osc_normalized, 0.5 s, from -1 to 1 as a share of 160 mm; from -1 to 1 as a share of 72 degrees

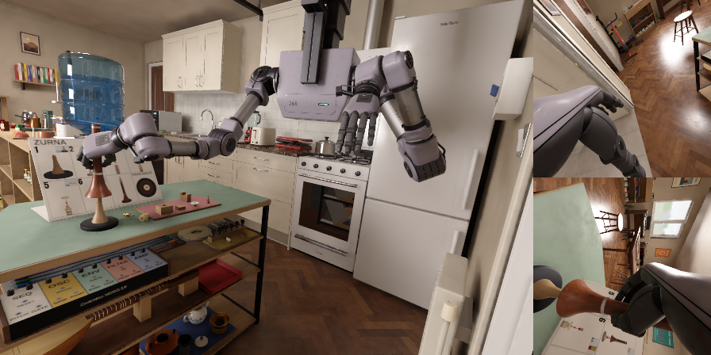R 590 -510 209, -36 -71 -61, 89 -45 0, 20, tips 15 29 124, 22 63 125, 5 64 125, -12 60 121, -31 60 110. L 403 224 341, 0 0 -100, -100 0 0, 96, tips 15 12 123, 26 -105 124, 5 -106 125, -16 -106 122, -40 -102 103. Base. Camera 1084 338 377, -88 -43 -20, -46 89 8

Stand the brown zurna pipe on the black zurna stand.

[0.004, 0.007, -0.391, 0.000, 0.000, 0.000, 0.89, 0.006, -0.001, -0.005, 0.000, -0.009, -0.002, 0.000, 0.000, 0.000, 0.000, 0.007, 0.003, 0.000, 0.000, 0.000, 0.000, 0.000, 0.000, 0.000, 0.000, 0.000, -1.00, 0.000, 0.000, 0.000, 0.000, 0.000, 0.000, 0.000, 0.000, 0.000, 0.000, 0.000, 0.000, 0.000, 0.000, 0.000, 0.000, 0.000, 0.000]
